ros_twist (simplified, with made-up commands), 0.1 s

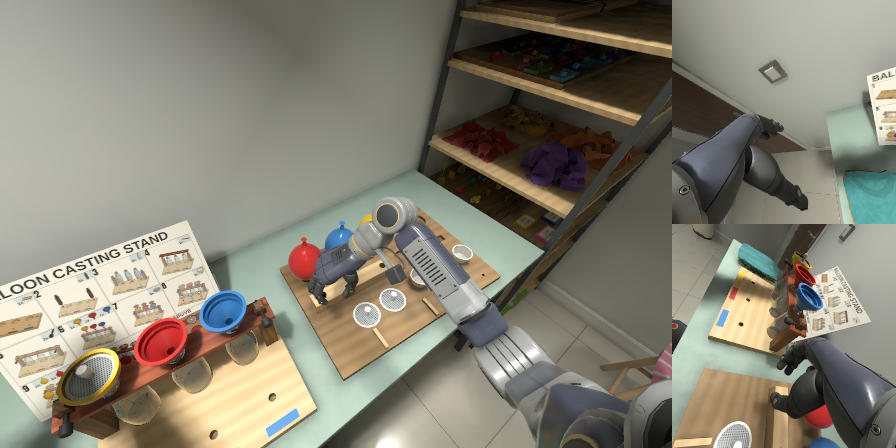R 465 -54 978, 0 0 -100, -6 100 0, 34, tips 14 22 124, 24 72 126, 6 71 125, -10 40 66, -21 39 60. L 161 684 1245, 0 -1 -100, -60 -80 0, 96, tips 15 12 123, 21 -106 124, 4 -106 125, -13 -107 122, -28 -104 102. Base. Camera 114 -9 1547, 71 -10 -70, -13 -99 0

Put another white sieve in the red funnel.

right_twist: {linear: {x: 0.048, y: -0.163, z: -0.154}, angular: {x: 0.00, y: 0.00, z: 0.00}}
right_gripper: {position: 0.034}
right_thumb: {thumb_x: 0.000, thumb_y: 0.000, thumb_z: 0.000}
right_index: {index_x: 0.000, index_y: 0.000, index_z: 0.000}
right_middle: {middle_x: 0.000, middle_y: 0.000, middle_z: 0.000}
right_ring: {ring_x: 0.000, ring_y: 0.000, ring_z: 0.000}
right_little: {little_x: 0.000, little_y: 0.000, little_z: 0.000}
left_twist: {linear: {x: 0.000, y: 0.000, z: 0.000}, angular: {x: 0.00, y: 0.00, z: 0.00}}
left_gripper: {position: 0.096}
left_thumb: {thumb_x: 0.000, thumb_y: 0.000, thumb_z: 0.000}
left_index: {index_x: 0.000, index_y: 0.000, index_z: 0.000}
left_middle: {middle_x: 0.000, middle_y: 0.000, middle_z: 0.000}
left_ring: {ring_x: 0.000, ring_y: 0.000, ring_z: 0.000}
left_little: {little_x: 0.000, little_y: 0.000, little_z: 0.000}
cmd_vel: {linear: {x: 0.000, y: 0.000}, angular: {z: 0.00}}
